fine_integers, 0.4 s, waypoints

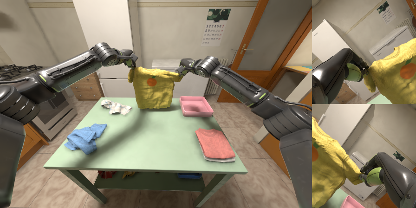R 723 -128 1095, 58 14 -80, 78 20 60, 0, tips 15 37 124, 21 51 126, 2 48 125, -13 47 122, -28 49 109. L 720 148 1136, 58 -11 -81, -79 16 -59, 0, tips 14 -40 124, 22 -52 126, 2 -47 123, -13 -47 122, -28 -49 109. Base. Camera 111 2 1311, 81 2 -58, 2 -100 0
72338,-12769,109488,16264,21026,6897,0,1536,3729,12417,2130,5107,12589,210,4786,12513,-1295,4730,12166,-2772,4890,10940,71966,14839,113612,-16887,20552,-6667,0,1442,-4004,12372,2178,-5207,12620,240,-4736,12329,-1268,-4691,12180,-2788,-4922,10914,0,0,0

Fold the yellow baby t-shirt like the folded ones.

70423,-12794,106453,16337,21085,6824,0,2061,7731,10095,1821,2554,11203,492,3722,11844,-1293,4775,12163,-2764,4887,10941,69999,14889,110481,-16961,20618,-6598,0,2060,-7845,10173,1817,-2493,11217,471,-3960,11872,-1268,-4688,12181,-2782,-4919,10915,1,1,-1
